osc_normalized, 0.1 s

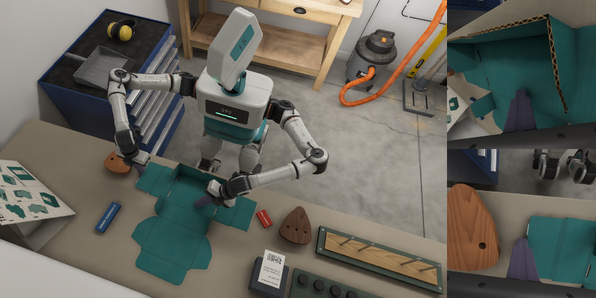R 484 -285 19, 0 1 -100, 4 100 1, 0. L 539 15 18, 22 -63 -75, 4 77 -63, 0. Base. Camera 908 228 1151, -50 -15 -85, -33 94 3

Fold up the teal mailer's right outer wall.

[-0.001, 0.013, 0.047, 0.075, -0.003, -0.001, 1.00, 0.000, 0.000, 0.000, 0.000, 0.000, 0.000, 1.00, 0.000, 0.000, 0.000]
